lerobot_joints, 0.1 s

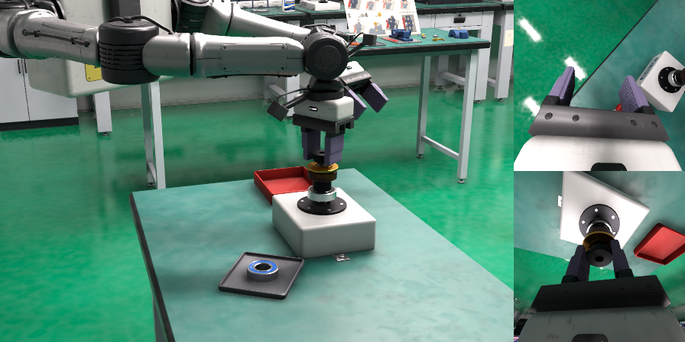R joints 88 2 -90 49 -91 88 137, 660 -2 160, 0 0 -100, -100 -1 0, 36. L joints 61 53 -65 119 -151 75 66, 582 250 187, 79 2 -61, 3 -100 0, 72. Torso joints 297. Base. Camera 1361 -900 521, -65 68 -33, 73 69 -2
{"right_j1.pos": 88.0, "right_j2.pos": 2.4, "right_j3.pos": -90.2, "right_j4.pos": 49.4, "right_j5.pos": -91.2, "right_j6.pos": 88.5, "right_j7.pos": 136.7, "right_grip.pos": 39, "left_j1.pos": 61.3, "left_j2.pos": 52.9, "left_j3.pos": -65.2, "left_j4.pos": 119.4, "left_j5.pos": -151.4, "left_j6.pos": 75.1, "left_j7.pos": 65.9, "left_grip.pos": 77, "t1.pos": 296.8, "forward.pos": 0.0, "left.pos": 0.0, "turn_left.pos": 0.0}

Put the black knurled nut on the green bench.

{"right_j1.pos": 88.2, "right_j2.pos": 2.3, "right_j3.pos": -90.3, "right_j4.pos": 49.5, "right_j5.pos": -91.0, "right_j6.pos": 88.6, "right_j7.pos": 109.5, "right_grip.pos": 28, "left_j1.pos": 61.3, "left_j2.pos": 53.0, "left_j3.pos": -65.2, "left_j4.pos": 119.4, "left_j5.pos": -151.4, "left_j6.pos": 75.1, "left_j7.pos": 65.9, "left_grip.pos": 77, "t1.pos": 297.0, "forward.pos": 0.0, "left.pos": 0.0, "turn_left.pos": 0.0}
